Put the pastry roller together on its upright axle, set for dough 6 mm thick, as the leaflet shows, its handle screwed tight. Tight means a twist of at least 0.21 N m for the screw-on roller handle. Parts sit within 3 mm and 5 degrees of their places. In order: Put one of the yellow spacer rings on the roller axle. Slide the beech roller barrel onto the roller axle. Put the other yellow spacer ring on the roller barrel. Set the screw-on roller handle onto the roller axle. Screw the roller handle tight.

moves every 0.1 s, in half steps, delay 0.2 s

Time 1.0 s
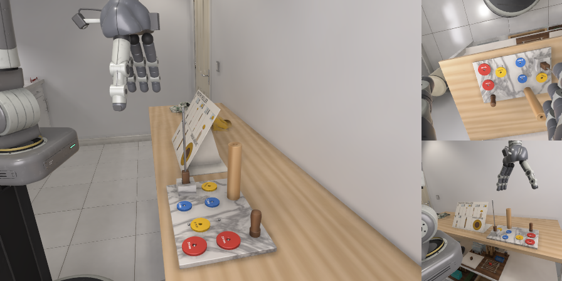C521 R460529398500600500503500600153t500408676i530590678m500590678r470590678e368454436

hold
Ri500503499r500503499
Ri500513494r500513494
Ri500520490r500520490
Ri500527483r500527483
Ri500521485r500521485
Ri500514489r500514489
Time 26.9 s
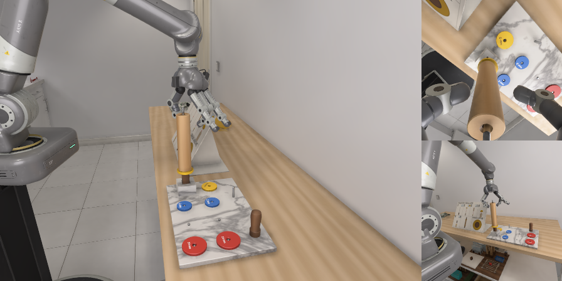C521 R488569465501600497579497439055t500460663i530622660m500539666r470622659e397462449

R550584515488500508500
R542590503488500506500i500502498
R532596496492500504500
R522594488496500502500
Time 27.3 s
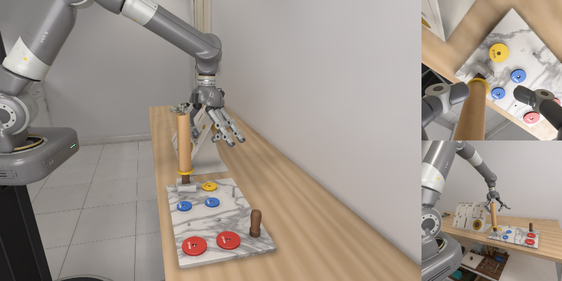C521 R498584468495599490580498440056t500459663i530625657m500539666r470624657e412470455

R510590482
R500578480
R492562484
R492546490
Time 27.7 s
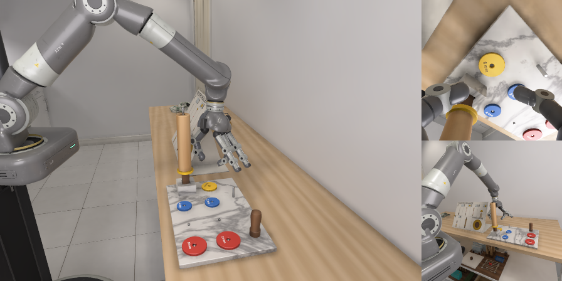C521 R501604465493599487580498439056t500459664i530625657m500539666r470624657e424481458

R496532494
R498518496
R498506498
hold
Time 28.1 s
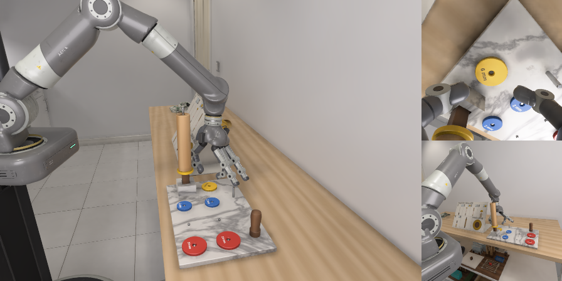C521 R500613464493599487580498440056t500459664i530625657m500539666r470624657e428484458

hold
hold
R500512500
R500524500
R502534500
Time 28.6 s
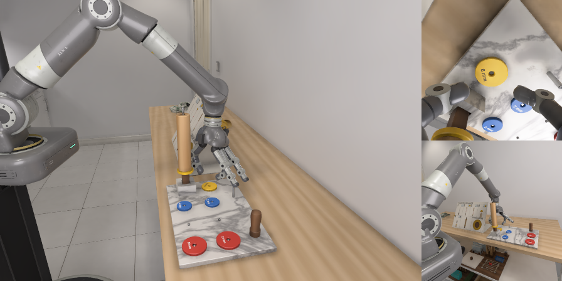C521 R500614463494599488580497440056t500459664i530625657m500539666r470624657e428485458

R502536500
R500532500
R498524500
R500516500
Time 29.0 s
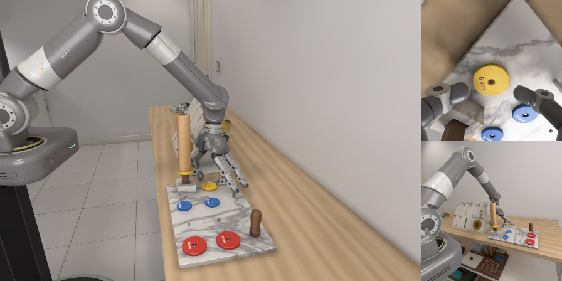C521 R500621463494599487580497440056t500459664i530625657m500539666r470624657e431488459

R500510500
R500508498
hold
R502508498
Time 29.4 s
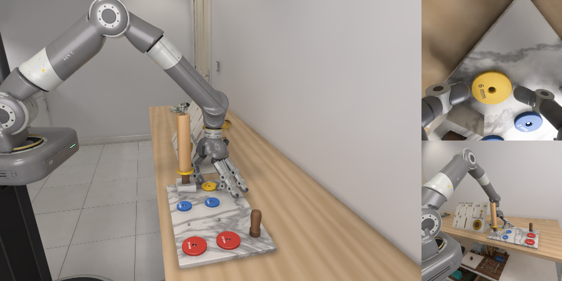C521 R500624464494599488580498440056t500459663i530625657m500539666r470624657e432490459

Rt500500501
Rt500501501
hold
Rt500503498m500496494
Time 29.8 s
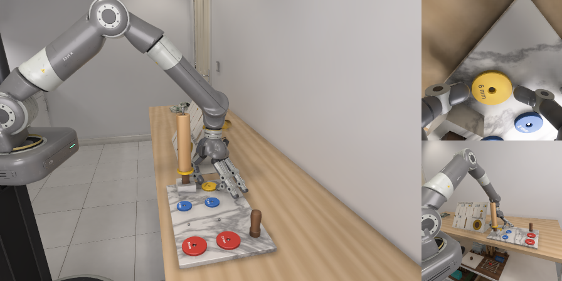C521 R500624464493599488580498440056t500459663i530625657m500539666r470624657e432490459

Rt500505495m500495494
Rm500495496
Rt500504497m500496499
R498500500t500500501m500499500
Rt500499505i500498502m500497499r500498502
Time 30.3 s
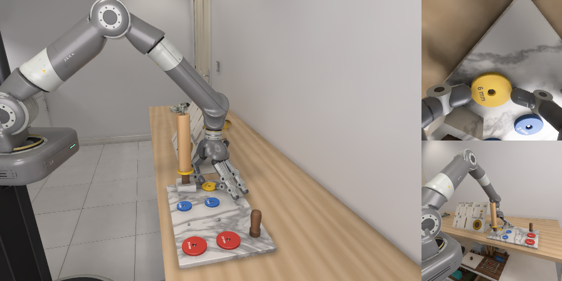C521 R500625463493599488580498440047t500463658i530625657m500534660r470624657e433490459

Rt500500504i500493506m500495498r500493506
Ri500493506
Rt500503498i500492506m500494498r500492506
Ri500492506r500492506
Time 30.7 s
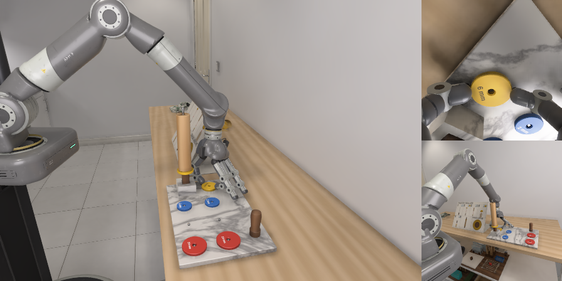C521 R500625463494599488580497440047t500463661i530621660m500533660r470621661e432490459

Ri500492506r500492506
R500498500i500492505r500492505
R500492500i500492505r500493504
R498482500i500493505r500495503
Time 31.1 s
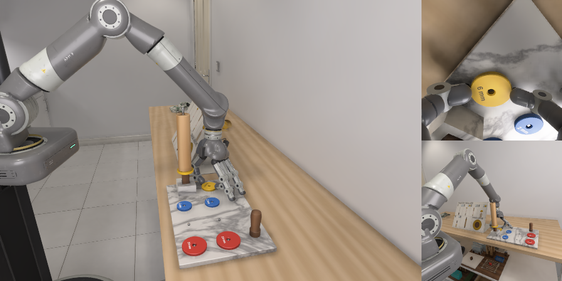C521 R500625463494599488580497439047t500463660i530614666m500533660r470611668e432490459

R500464502i500492505r500494503
R502446502
R504428504i500498501r500496502
R506414506i500498501r500498501
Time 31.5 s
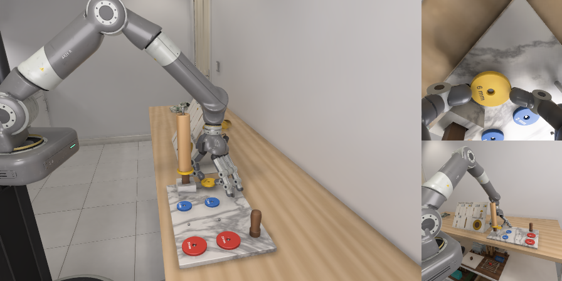C521 R500619464494599488580497440046t500463660i530605672m500532660r470603672e430488459

R506404506
R504400506
R502398506500496502500
R500398506498492502500
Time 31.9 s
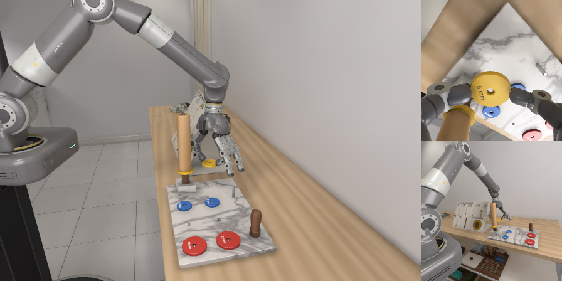C521 R501597465495599488580497439046t500463660i530602673m500532660r470601673e421478457

R498396506498488502500i500498501m500495499
R492398504500482502500
R488398500500478502500
R484400496500478502500
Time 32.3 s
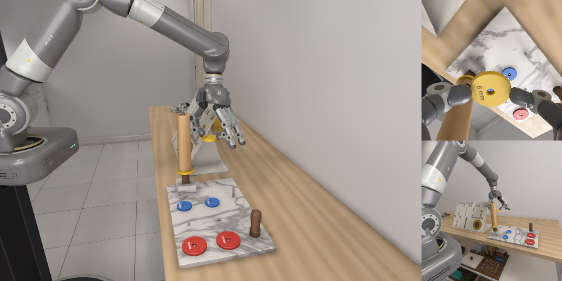C521 R501577466495599487584497446046t500463660i530601674m500532660r470601673e415473456

R476402492500478500500
R464408487498480500500
R448424481498486502500
R440446477500490502500
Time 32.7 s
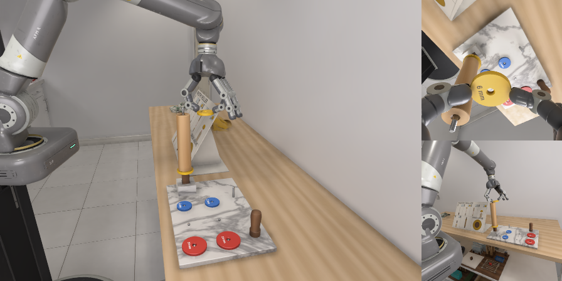C521 R496555465498599487592497461046t500463660i530600674m500532660r470601673e405466453

R442476473500494502500
R450500475
R466512484
R482514492
